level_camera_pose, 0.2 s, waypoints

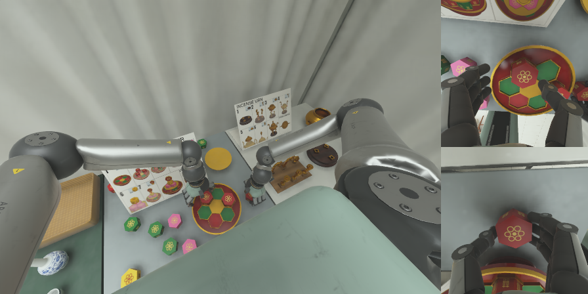R 159 751 271, 0 100 1, 47 1 -88, 52, tips 0 -35 144, 23 30 146, 0 34 147, -23 29 146. L -92 660 238, -1 100 0, 90 1 43, 84, tips 0 51 145, 23 -49 147, 0 -50 147, -23 -49 147. Base. Camera 787, 0 79 61, 100 0 0
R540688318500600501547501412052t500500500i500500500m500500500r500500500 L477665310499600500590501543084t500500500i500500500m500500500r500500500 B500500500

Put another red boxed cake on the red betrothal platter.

R540682318500600501547501412037t500508499i500497499m500491499r500497499 L464664305499600500590501544084i500499500
